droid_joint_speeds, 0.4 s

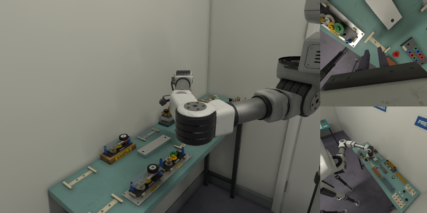R joints -69 90 89 127 89 91 67, 623 38 888, 0 0 -100, 82 -57 0, 24. Torso joints 623. Base. Camera 160 734 1347, 60 -70 -39, -78 -63 -5

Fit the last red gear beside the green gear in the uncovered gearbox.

[0.53, -0.04, 0.03, -0.15, 0.05, 0.01, 0.58, 0.78, -0.001, 0.000, 0.000, 0.000]
